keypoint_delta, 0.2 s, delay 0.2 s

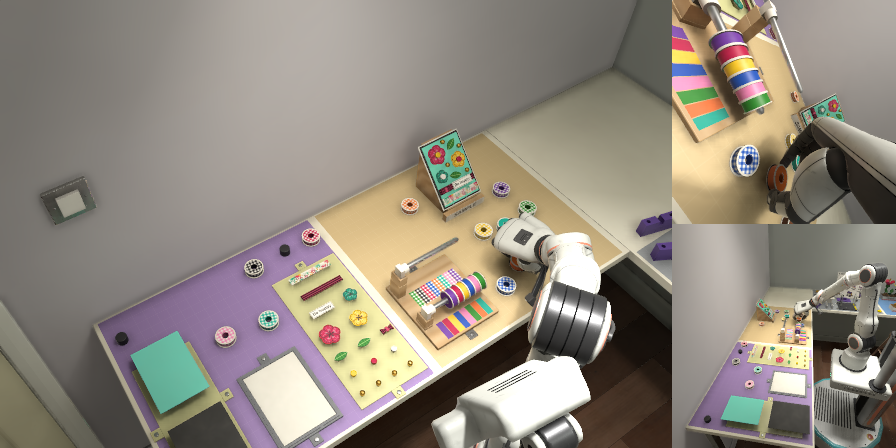R 443 1308 978, 33 89 33, -71 0 71, 23, tips 22 34 176, 22 97 178, 9 61 99, -14 57 89, -30 57 79. Base. Camera 2147, 0 77 64, 100 0 0

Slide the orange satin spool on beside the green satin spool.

R516470517442523467464522448t501509498i501491498m500500494r500501495l500501496 B500500500
